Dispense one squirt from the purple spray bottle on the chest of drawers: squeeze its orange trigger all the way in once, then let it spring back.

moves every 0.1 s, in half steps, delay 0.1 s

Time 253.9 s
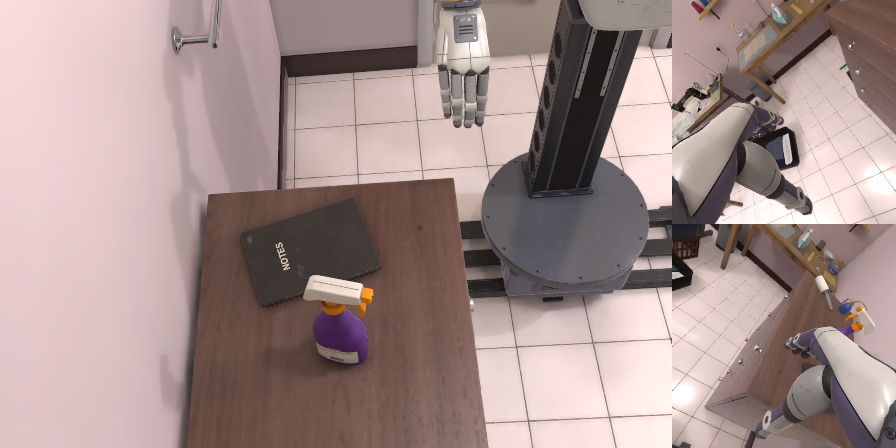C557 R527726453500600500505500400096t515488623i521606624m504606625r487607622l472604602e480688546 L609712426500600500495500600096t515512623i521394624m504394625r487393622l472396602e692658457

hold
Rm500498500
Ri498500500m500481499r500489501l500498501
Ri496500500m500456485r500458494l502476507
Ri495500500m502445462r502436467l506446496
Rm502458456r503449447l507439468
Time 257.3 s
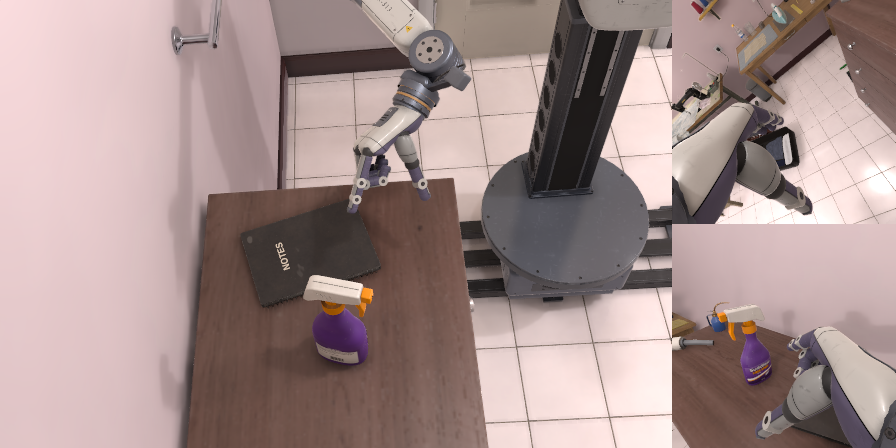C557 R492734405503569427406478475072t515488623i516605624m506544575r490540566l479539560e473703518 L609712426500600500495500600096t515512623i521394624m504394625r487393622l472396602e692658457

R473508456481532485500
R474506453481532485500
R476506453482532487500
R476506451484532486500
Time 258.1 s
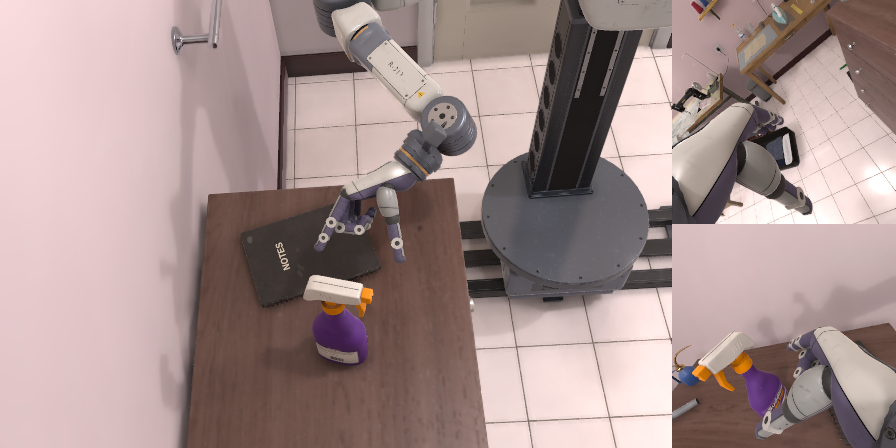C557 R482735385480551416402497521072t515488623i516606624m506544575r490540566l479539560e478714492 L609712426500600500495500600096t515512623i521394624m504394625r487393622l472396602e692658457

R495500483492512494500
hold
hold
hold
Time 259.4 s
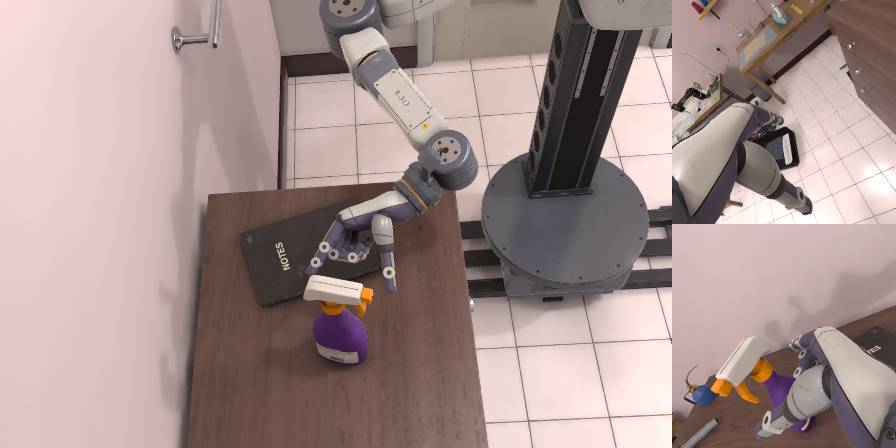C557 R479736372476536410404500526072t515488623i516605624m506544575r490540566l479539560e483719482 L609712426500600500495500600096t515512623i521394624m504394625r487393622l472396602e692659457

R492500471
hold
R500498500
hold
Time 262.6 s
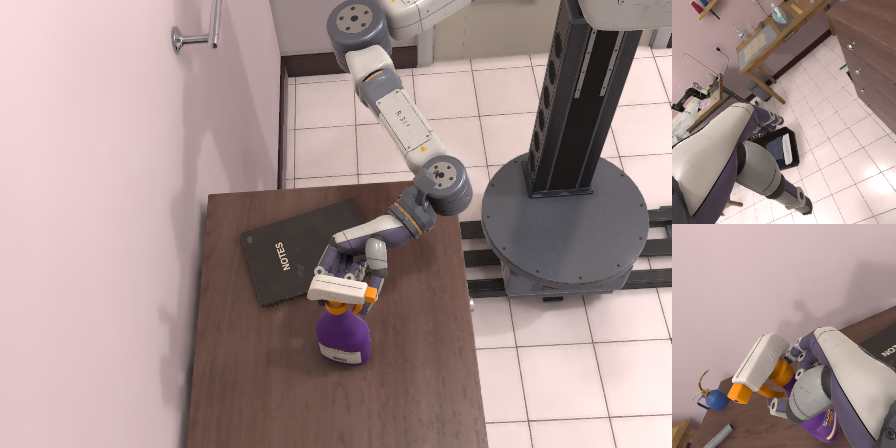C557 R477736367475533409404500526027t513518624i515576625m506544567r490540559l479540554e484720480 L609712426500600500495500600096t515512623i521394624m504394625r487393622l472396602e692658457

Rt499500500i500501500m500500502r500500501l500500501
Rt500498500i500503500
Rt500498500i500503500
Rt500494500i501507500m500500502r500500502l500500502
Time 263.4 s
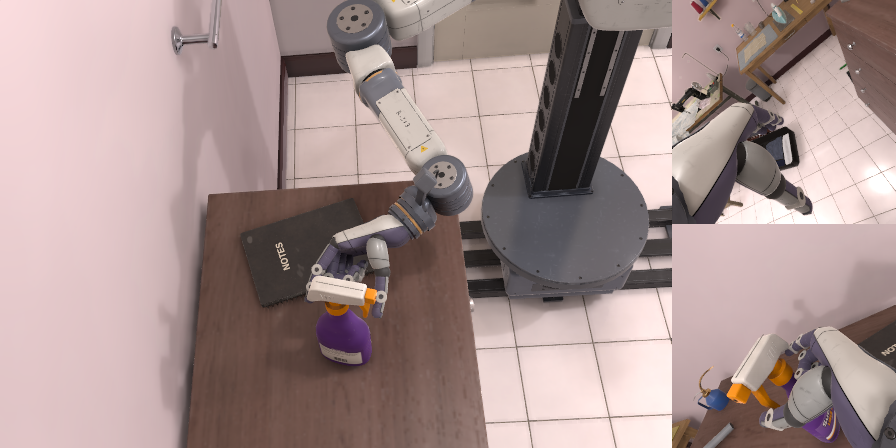C557 R477736367475533409404500526070t515489623i516605623m506544572r490540563l478540556e484720480 L609712426500600500495500600096t515512623i521394624m504394625r487393622l472396602e692659457

Rt500501501r500500502
Rl501500502
Rt500503501r500500501
hold
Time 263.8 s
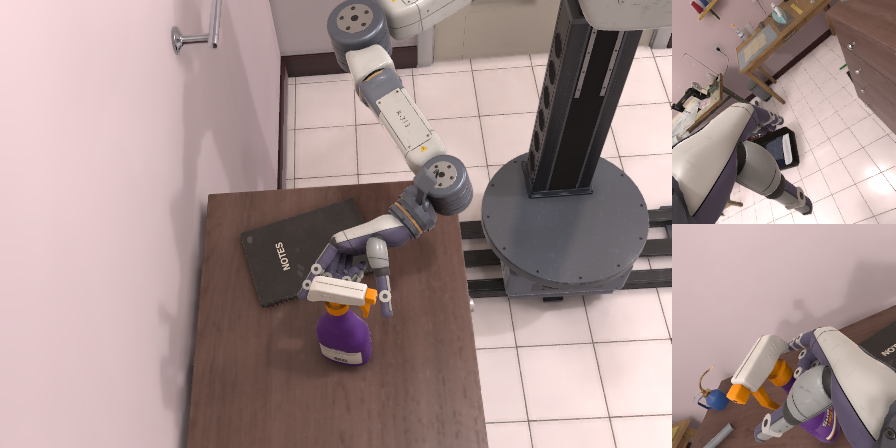C557 R477736367475533409404500526074t515486622i515606623m506544574r490541565l478540558e484720480 L609712426500600500495500600096t515512623i521394624m504394625r487393622l472396602e692658457

Rl500499501
hold
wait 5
R503500510
R507500523
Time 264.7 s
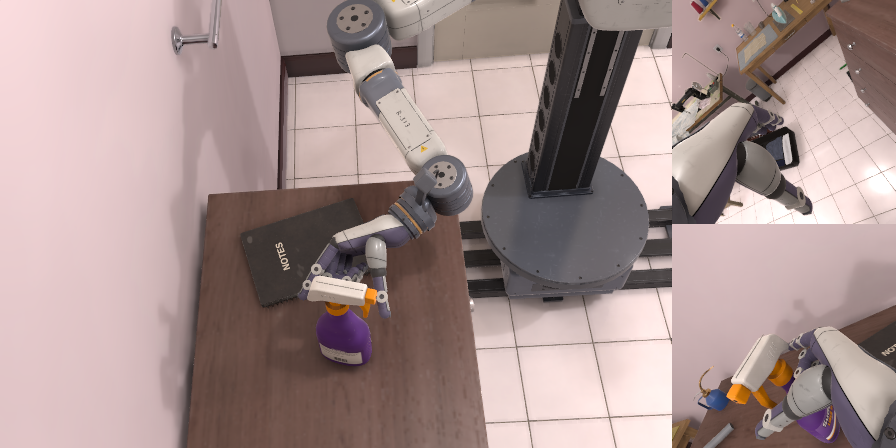C557 R477736367475533409404500526072t515488623i515606623m506544574r490540566l478539560e484720480 L609712426500600500495500600096t515512623i521394624m504394625r487393622l472396602e692658457

R513498546
R517496566
R523492579498500501500
R524490585
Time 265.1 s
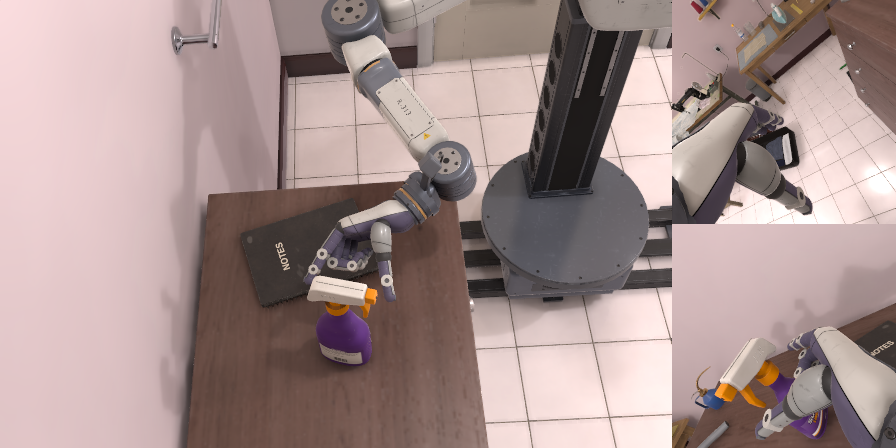C557 R479736375475533409404500526072t515488623i515606623m506544574r490540566l478539560e481719485 L609712426500600500495500600096t515512623i521394624m504394625r487393622l472396602e692659457

R521488575
R517490560
R510492537
R505498517
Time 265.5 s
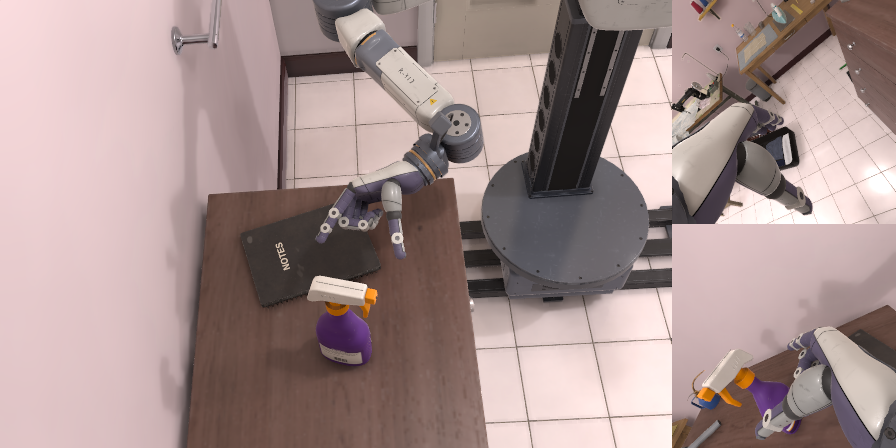C557 R484733391475532409404500526072t515488623i515606623m506544574r490540566l478539560e477714497 L609712426500600500495500600096t515512623i521394624m504394625r487393622l472396602e692659457

hold
hold
hold
hold
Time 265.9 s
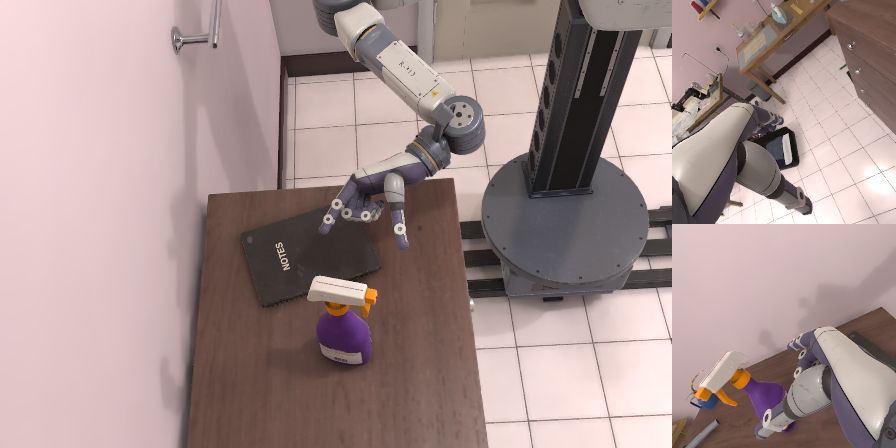C557 R484733392475532409404500526072t515488623i515606623m506544574r490540566l478539560e476714497 L609712426500600500495500600096t515512623i521394624m504394625r487393622l472396602e692659457

hold
hold
hold
hold
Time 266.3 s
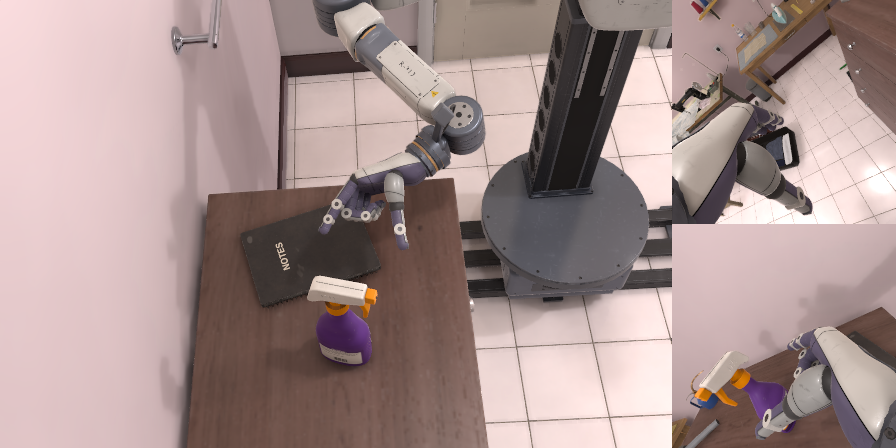C557 R484733392475532409404500526072t515488623i515606623m506544574r490540566l478539560e477714497 L609712426500600500495500600096t515512623i521394624m504394625r487393622l472396602e692658457

hold
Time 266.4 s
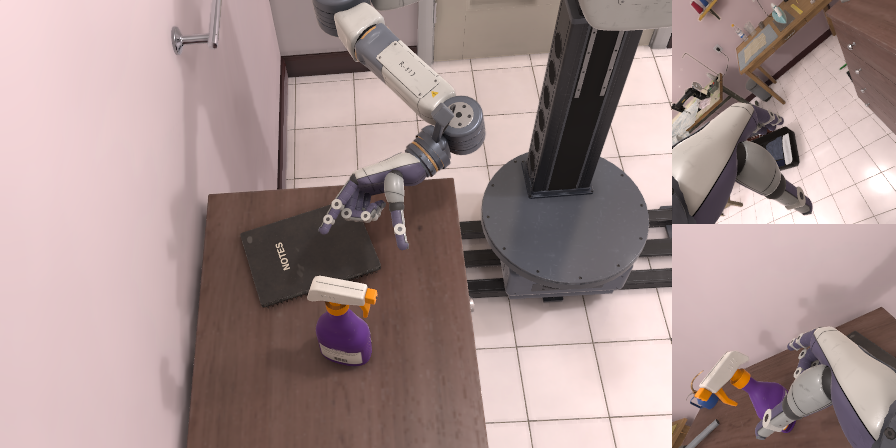C557 R484733392475532409404500526072t515488623i515606623m506544574r490540566l478539560e477714497 L609712426500600500495500600096t515512623i521394624m504394625r487393622l472396602e692658457

hold
hold
hold
hold
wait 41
done
